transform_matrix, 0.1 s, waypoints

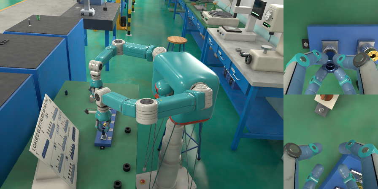R 476 -275 84, 0 1 -100, -82 58 1, 37, tips 0 -25 123, 25 0 123, 0 25 123, -25 0 123. L 498 92 91, 1 -1 -100, 45 -90 1, 15, tips 0 13 122, 15 0 122, 0 -15 121, -14 0 122. Base. Camera 672 1128 936, -30 -81 -51, -95 31 7
right matrix: -0.577 -0.817 -0.001 0.476 -0.817 0.577 0.013 -0.275 -0.010 0.009 -1.000 0.084; gripper: 0.037; thumb: 0.000 -0.025 0.123; index: 0.025 0.000 0.123; middle: 0.000 0.025 0.123; ring: -0.025 0.000 0.123
left matrix: 0.895 0.446 0.007 0.498 0.446 -0.895 -0.006 0.092 0.003 0.008 -1.000 0.091; gripper: 0.015; thumb: 0.000 0.013 0.122; index: 0.015 0.000 0.122; middle: 0.000 -0.015 0.121; ring: -0.014 0.000 0.122
base: 0.000 0.000 0.000

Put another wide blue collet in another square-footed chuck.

right matrix: -0.563 -0.826 -0.002 0.476 -0.826 0.563 0.012 -0.275 -0.008 0.009 -1.000 0.084; thumb: 0.000 -0.026 0.123; index: 0.025 0.000 0.122; middle: 0.000 0.025 0.122; ring: -0.025 0.000 0.122
left matrix: 0.892 0.453 0.006 0.497 0.453 -0.892 -0.005 0.092 0.003 0.007 -1.000 0.080; gripper: 0.001; thumb: 0.000 -0.013 0.101; index: -0.022 -0.001 0.092; middle: 0.001 0.022 0.089; ring: 0.023 0.000 0.091
base: 0.000 0.000 0.001
